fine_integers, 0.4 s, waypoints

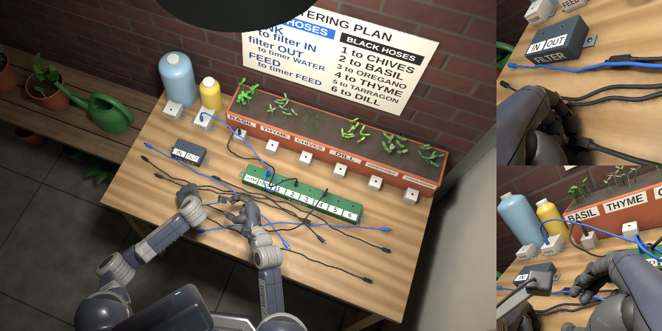R 495 -16 965, 29 83 -48, 95 -31 4, 29, tips 15 25 124, 24 69 125, 6 69 125, -10 41 66, -22 39 60. L 542 118 846, 0 0 -100, -90 -43 0, 13, tips 18 -27 107, 17 -67 108, 6 -44 74, -10 -40 66, -22 -39 59. Base. Camera 2 -160 2372, 42 7 -91, 12 -99 -2
49455,-1621,96489,-18528,-13693,-11268,2858,1501,2508,12424,2358,6871,12497,602,6863,12505,-978,4053,6622,-2157,3929,5981,54207,11795,84597,26528,-16816,47,1338,1769,-2663,10676,1729,-6651,10764,625,-4351,7419,-995,-4040,6589,-2167,-3934,5923,0,0,0

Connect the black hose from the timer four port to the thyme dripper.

49453,-1620,96486,-18511,-13714,-11233,2871,1517,2500,12423,2356,6766,12503,601,6889,12505,-980,4054,6634,-2092,3923,5946,54177,11804,84520,26446,-16905,-107,1084,1719,-2968,10572,1781,-6348,10753,622,-4338,7479,-997,-4044,6595,-2149,-3933,5930,-49,-35,-1
